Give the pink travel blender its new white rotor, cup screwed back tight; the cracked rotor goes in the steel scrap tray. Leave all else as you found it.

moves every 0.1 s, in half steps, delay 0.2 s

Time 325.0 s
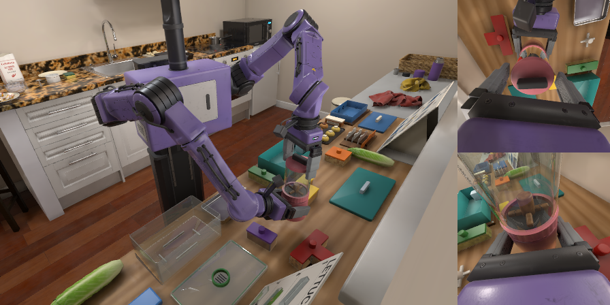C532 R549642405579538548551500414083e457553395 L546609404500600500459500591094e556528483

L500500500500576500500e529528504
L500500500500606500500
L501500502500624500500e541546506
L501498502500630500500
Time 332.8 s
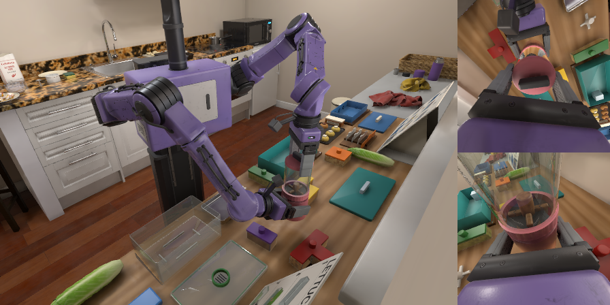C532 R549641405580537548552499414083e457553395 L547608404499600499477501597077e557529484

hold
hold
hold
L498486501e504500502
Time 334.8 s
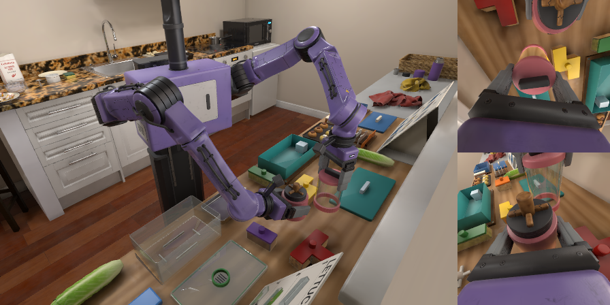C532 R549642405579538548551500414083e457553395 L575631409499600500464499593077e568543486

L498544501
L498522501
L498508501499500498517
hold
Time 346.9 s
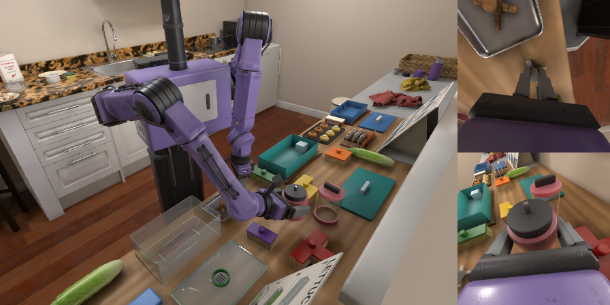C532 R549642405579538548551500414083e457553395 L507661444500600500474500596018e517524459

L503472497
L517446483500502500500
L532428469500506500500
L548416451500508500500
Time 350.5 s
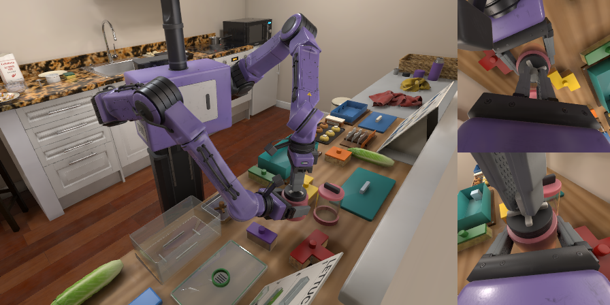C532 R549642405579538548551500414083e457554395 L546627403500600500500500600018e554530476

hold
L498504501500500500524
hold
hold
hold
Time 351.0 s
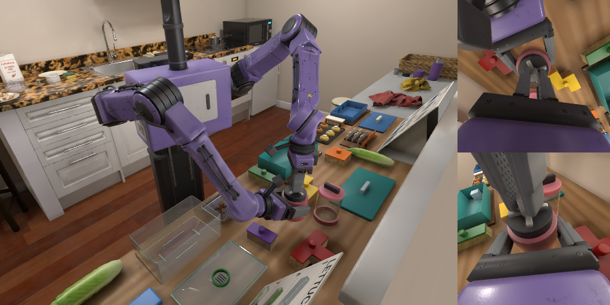C532 R549642405579538548552500414083e457553395 L546627403500600500500500600032e554531476

L500498500
L500490500
L500478500
L504456502500496500500
L513442503500486500500e498480523
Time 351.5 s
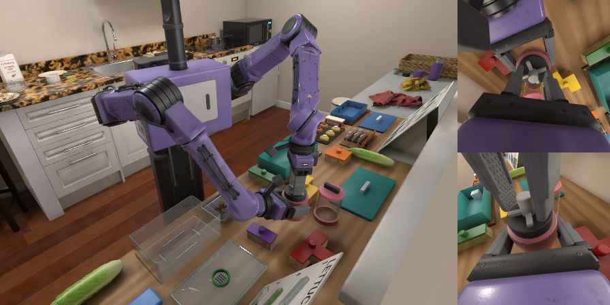C532 R549641405579538548551500414083e457553395 L546627403500600500500500600042e553530476

L538448508500462500500e499480527
L563468514500434500500e499484521
L588494519502412499500e499490514
L600512522502400499500e499496506
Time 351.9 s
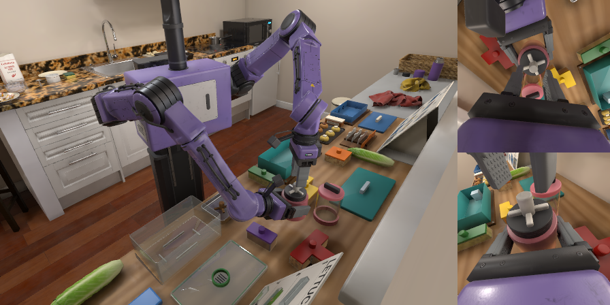C532 R548641405579538548551500414083e457553395 L550618404500600500487500599042e553527480

L600526522502396499500e503504497
L594532521500400500540
L578528517500420500540
L557522513499442498532
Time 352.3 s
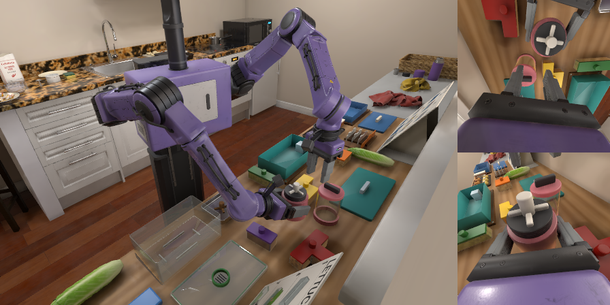C532 R549642405579538548551500414083e457553395 L567620407500600500434500575047e554527480

L532512508500468497500
hold
hold
L500498500500500500500
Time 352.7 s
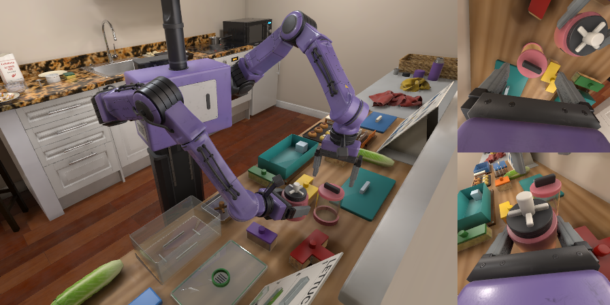C532 R549642405579538548551500414083e457553395 L576624409500600500413500549094e554528479

hold
hold
L498500501
hold
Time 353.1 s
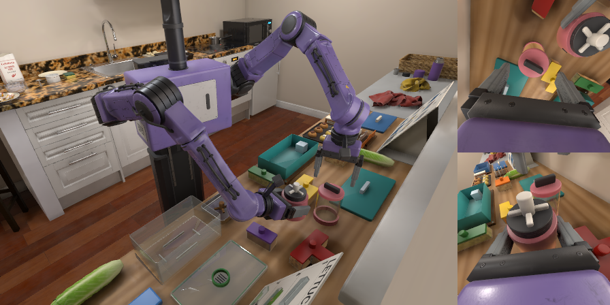C532 R549642405579538548551500414083e457553395 L576624409500600500412500548094e554528479

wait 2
L498510501
L498526501
L498546501
L500558500e512526483
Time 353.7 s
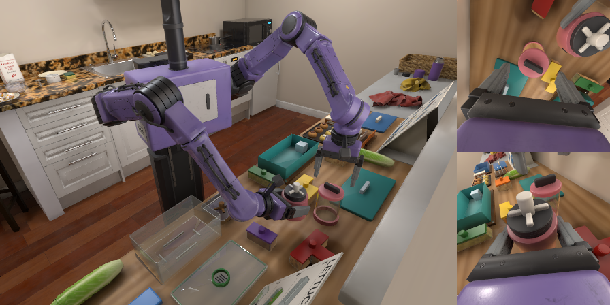C532 R549642405579538548551500414083e457553395 L576625409500600500412500548094e554529478

L500562500e513530481
L498558501e512528483
L498546501e509522485
L498532501
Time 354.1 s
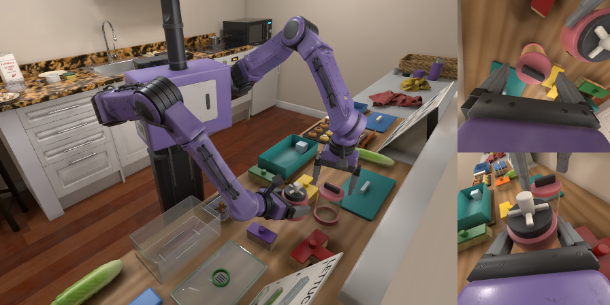C532 R549642405579538548551500414083e457553395 L576635409500600500413500549094e556533475

L500518500
hold
hold
L498498501500500500470
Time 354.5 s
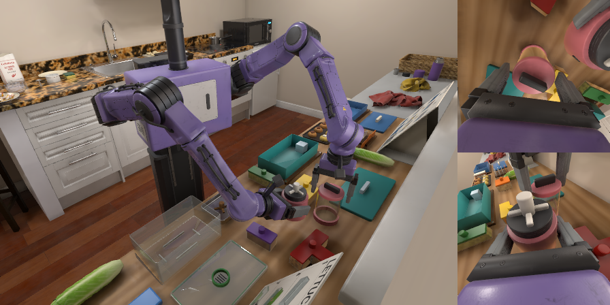C532 R549642405579538548551500414083e457553395 L576640409500600500413500549094e556535474

L498498501
hold
hold
hold
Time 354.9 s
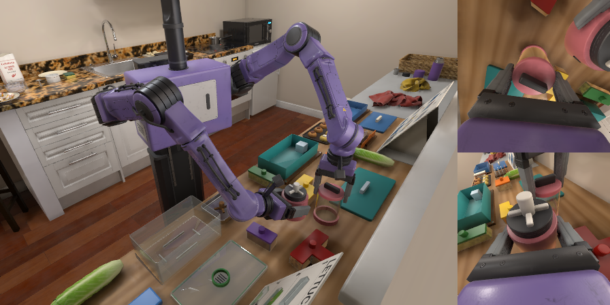C532 R549642405579538548551500414083e457553395 L576640409500600500413500549077e556535474

hold
L498488501
L497472500
L493440498
L487410497
L479386496e476450535
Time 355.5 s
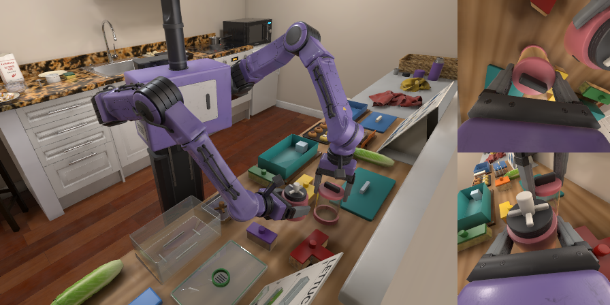C532 R549642405579538548551500414083e457553395 L576638409500600500413500548077e556533475

L475378497
L472376494e457446527
L471378496
L462380492
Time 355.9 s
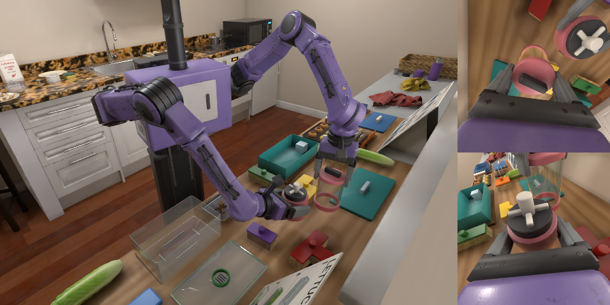C532 R549642405579538548552500414083e457553395 L573620409500600500412500548077e551524480

L451388491
L432412486500498500500
L414440482
L401474480e433474485
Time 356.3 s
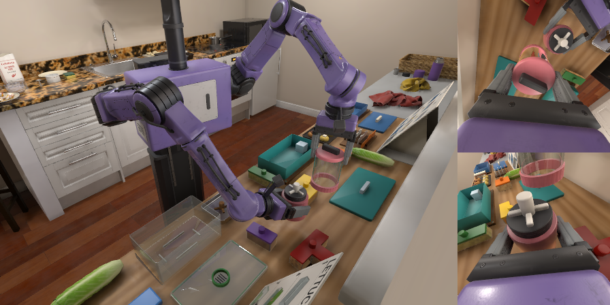C532 R549642405579538548551500414083e457553395 L566600407500600500412500548077e542517483

L401498480e437482479
L423524485e455494477
L450540492e479502481
L477542498e491506482
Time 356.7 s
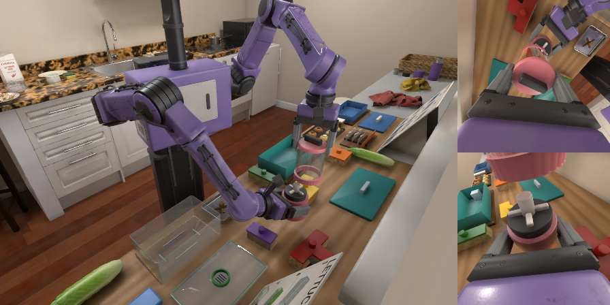C532 R549642405579538548551500414083e457553395 L550595404500600500412500547077e532513481

L492534499e492504484
L498518501500498500500
L498506501
hold
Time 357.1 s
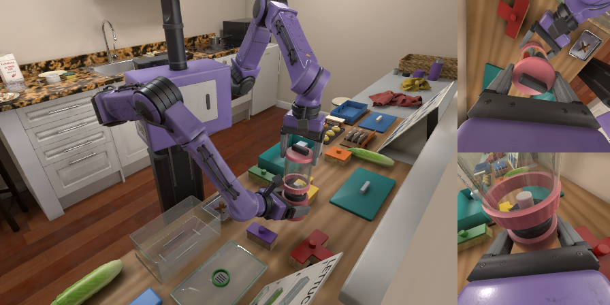C532 R549642405579538548551500414083e457553395 L546602403500600500412500547077e530514478

hold
hold
hold
hold
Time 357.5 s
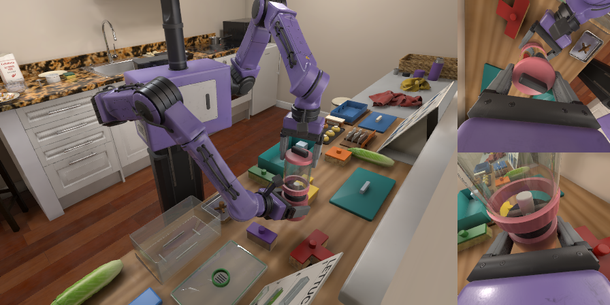C532 R549642405579538548551500414083e457553395 L546603403500600500412500547077e530514478

hold
hold
L498498501
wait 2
L498500501
L498504501
L501512502
L501518502
L501522502
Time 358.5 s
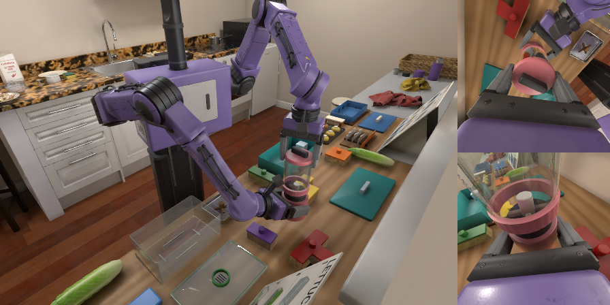C532 R549642405579538548551500414083e457553395 L546604403500600500412500547077e530514478

L500522503
L498516501
L498510501
L498504501
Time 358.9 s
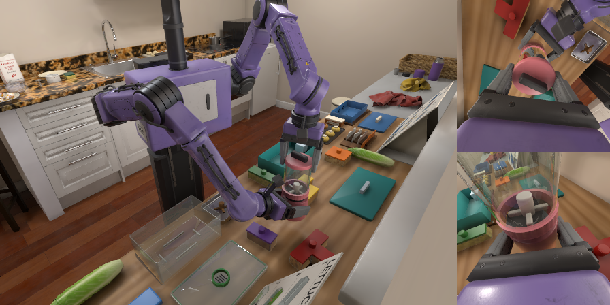C532 R549642405579538548551500414083e457553395 L546608403500600500412500547077e530515476

hold
hold
L498502501500518500500
L498502501500542500500
L498502501498578501500e541512513
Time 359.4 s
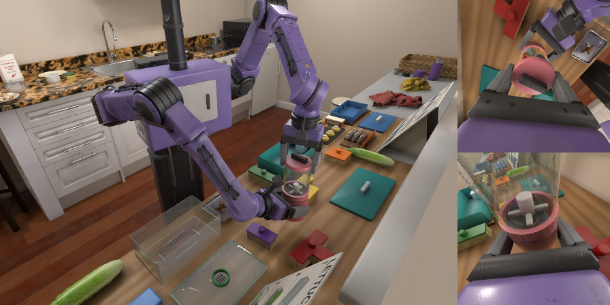C532 R549642405579538548551500414083e457553395 L546608403500600500413500549077e531515476

L500502500498608501500
L500502500498626501500e568524520
L500502500498632501500
L498502501498634501500
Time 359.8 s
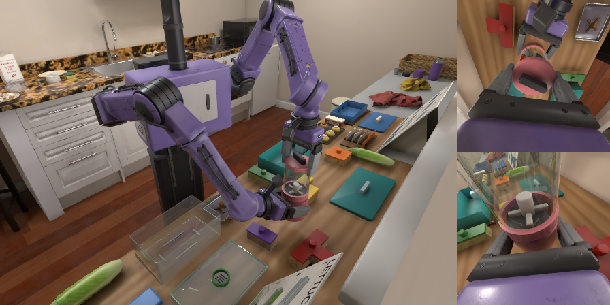C532 R549642405579538547551500414083e457553395 L546608403500600500451500587077e538517478

L498502501498636501500e568536517
L498500501498638501500
L500500500498636501500
L500502500497634503500e557544513
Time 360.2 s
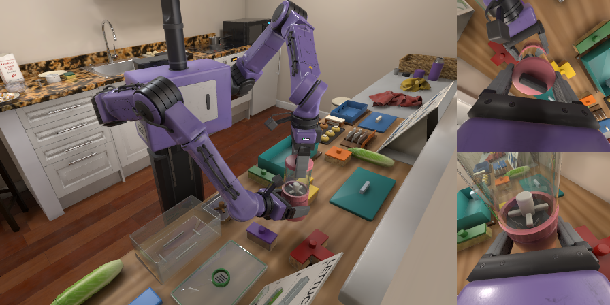C532 R549642405579538548551500414083e457553395 L546608403501600501529499596077e549523481

L500502500500634503500
L498500501500634503500e553550508
L498500501500636503500
L498500501500636503500
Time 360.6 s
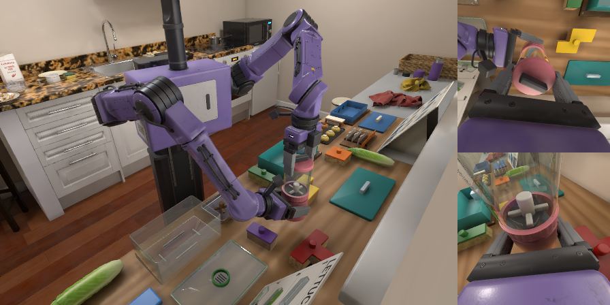C532 R549642405579538548551501414083e457553395 L546608403501600501589499546077e557530483

L498500501500634503500e541550506
L498500501500634503500
L498500501500636503500
L498500501500636503500e530550502
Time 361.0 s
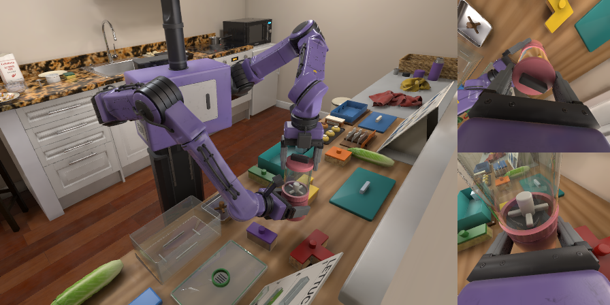C532 R549642405579538548551501414083e457553395 L546609403501600500595499467077e564538484

L498500501501634502500
L498500501501634502500
L498500501501636502500e520548496
L498500501501636502500
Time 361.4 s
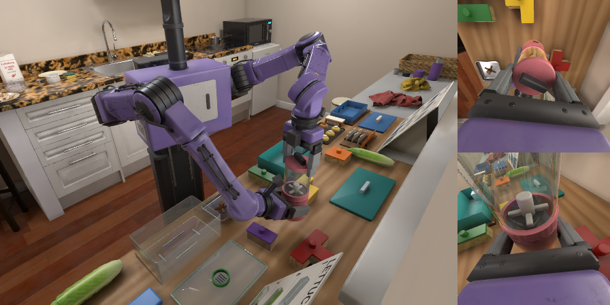C532 R549642405579538548551501414083e457553395 L546609403501600499541499409077e569545484

L498500501501634502500
L500500503503632500500e512542493
L500500503503632500500
L500500503502634499500
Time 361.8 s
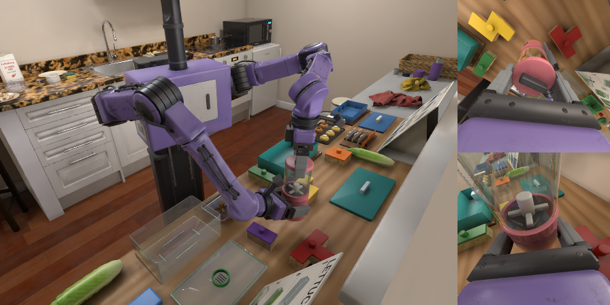C532 R549642405579538548551501414083e457553395 L546609403500600499463499407077e572553484

L501500502502634499500e508542494
L501500502502634499500
L501500502502634499500
L501500502500634497500e504538492
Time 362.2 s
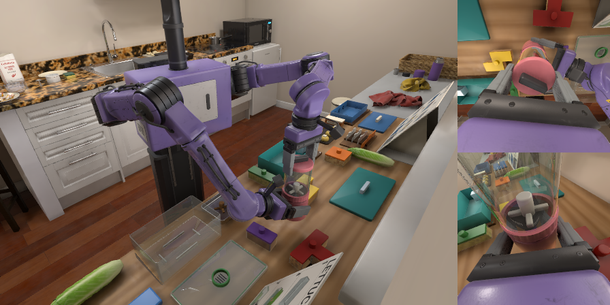C532 R549642405579538548551500414083e457553395 L546609403499600499407499462077e574560483

L501500502500630497500
L501500502500608497500
L501500502500580497500e501526494
L501500502500546497500
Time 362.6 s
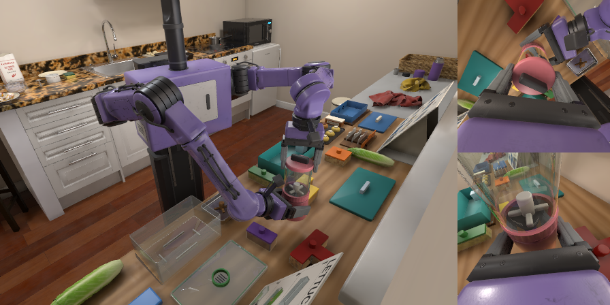C532 R549642405579538547551500414083e457553395 L546609403499600500407499537077e574566482

L500500500499520498517
hold
hold
hold
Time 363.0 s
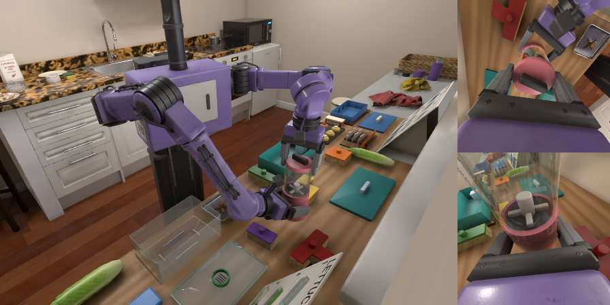C532 R549642405579538548551500414083e457553395 L546609403499600500416499555094e574569481

L498498501500496497500
L498498501502482499500
L498498501500460500500
L498500501500424500500
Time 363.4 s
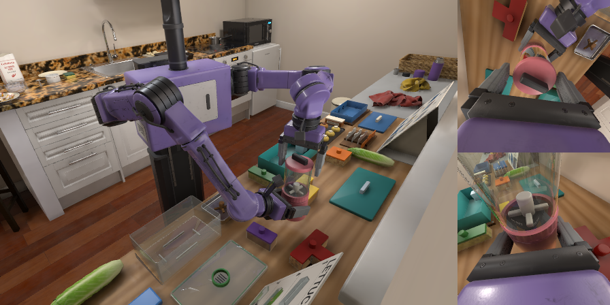C532 R549642405579538548551500414083e457553395 L546609403500600500415500552094e574568481

L498500501500394500500e498472504
L498498501500376500500
L498498501500370500500
L498498501500366500500e494460505
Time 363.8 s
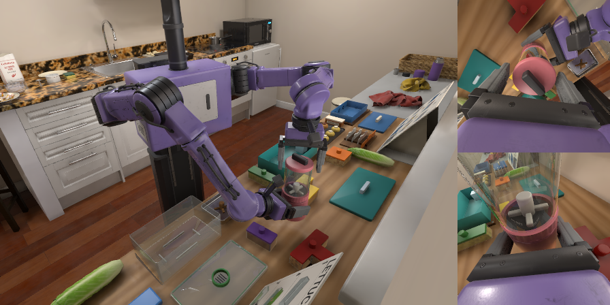C532 R549642405579538548551500414083e457553395 L546609403500600500400500500094e574564482

L498498501500364500500
L498498501500364500500
L498498501502366499500e490460503
L498498501502368499500
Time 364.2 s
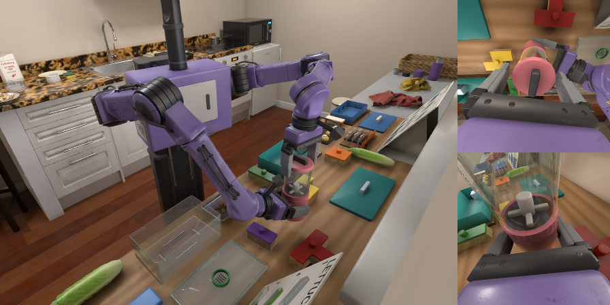C532 R549642405579538548551500414083e457553395 L546609403500600500431500428094e573556483

L497498500500368500500
L497498500500366500500e486460501
L498500501500366500500
L498500501501366502500
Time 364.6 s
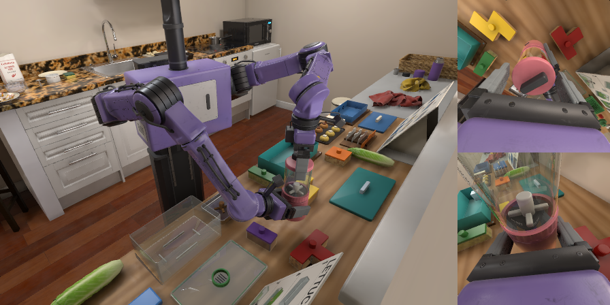C532 R549642405579538548551500414083e457553395 L546609403500600500503500400094e570549484

L498498501500366500500e480460501
L497498500500366500500
L498498501502364499500
L498498501503366500500e472456497
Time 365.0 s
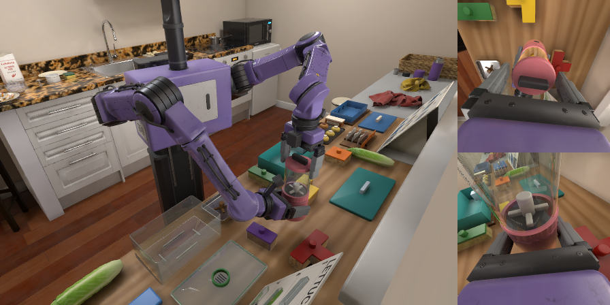C532 R549642405579538548551500414083e457553395 L546609403500600500574500433094e567542484

L498498501500366500500
L498498501500366500500e469460497
L498500501500364500500
L498500501500366500500e461458493
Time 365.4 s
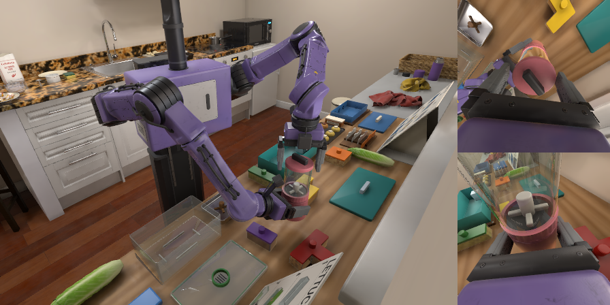C532 R549642405579538548551500414083e457553395 L546609403500600500600500508094e562534483

L498498501502366499500
L498498501502368499500e456460490
L499498498500368500500
L499500498500368500500
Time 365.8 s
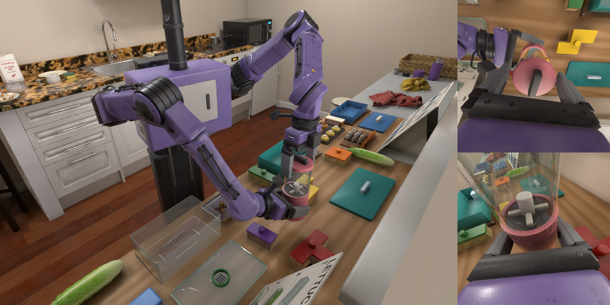C532 R549642405579538548551500414083e457553395 L546609403500600500563500577094e554526482

L498498501500366500500e443464487
L498498501500366500500
L498498501500366500500
L498500501502366499500e439474482
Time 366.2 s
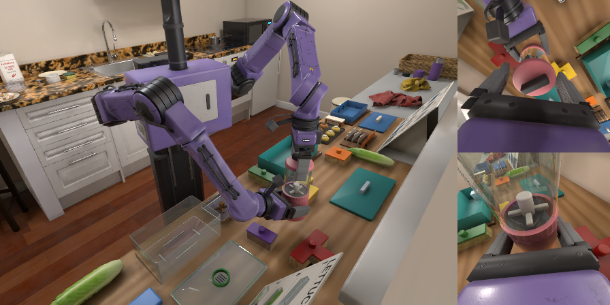C532 R549642405579538548551500414083e457553395 L546609403500600500488500599094e545520480

L498500501502370499500
L500498500500392500500
L500498500500422500500
L498498501500456500500
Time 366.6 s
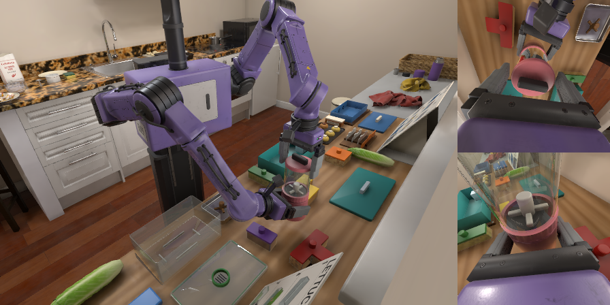C532 R549642405579538548551500414083e457553395 L546609403500600500423500563094e534516477

hold
L498500501500494500500
L500500500500500500470
hold
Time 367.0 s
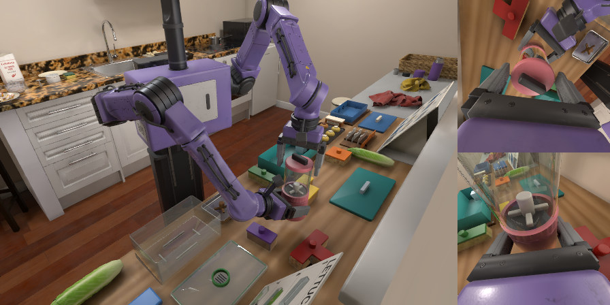C532 R549642405579538548551500414083e457553395 L546609403500600500412500547094e531515476

hold
hold
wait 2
L498500501500520500500
L498500501500544500500
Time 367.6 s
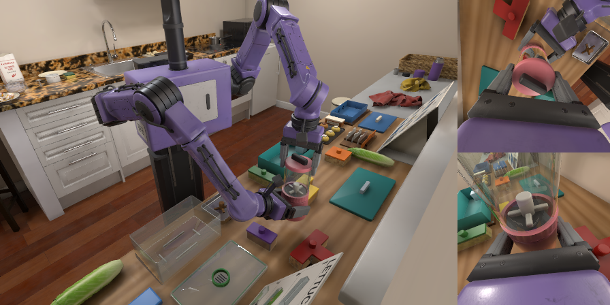C532 R549642405579538548551500414083e457553395 L546609403500600500412500547076e531515476

L500500503500580500500e543512514
L500500503500610500500
L500500503498628501500
L500500500498636501500e569528519
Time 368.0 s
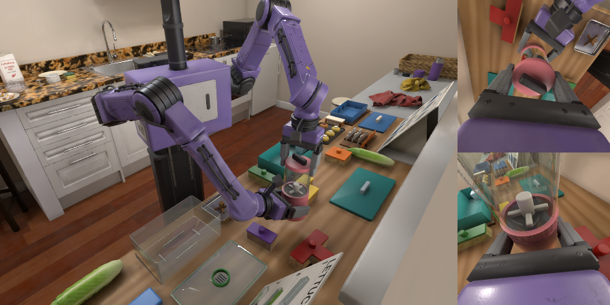C532 R549642405579538548551500414083e457553395 L546609403500600500430500572076e537517478

L498500501498636501500
L498500501498634501500e568538517
L500500500500634503500
L500500500500634503500
